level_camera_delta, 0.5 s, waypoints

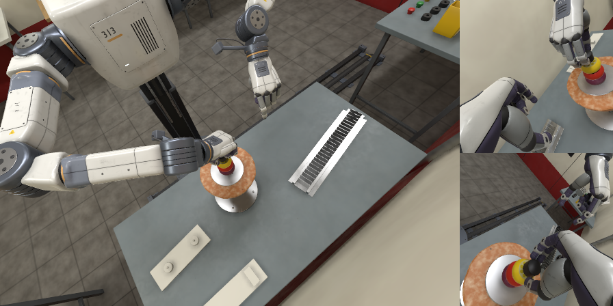R -108 551 287, 1 100 1, 57 -1 82, 33, tips 15 23 124, 24 71 125, 7 71 125, -10 40 66, -21 39 60. L 21 508 423, 2 99 -14, -21 14 97, 39, tips 15 -10 124, 15 -83 125, 7 -44 74, -10 -41 66, -21 -39 60. Base. Camera 1634, -13 87 47, 99 15 0

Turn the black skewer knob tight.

R500500500500500500493t500502500i500498500m500491500r500500500l500500500 L500500500500500500499t500500500i500501500m500500500r500500500l500500499 B500500500
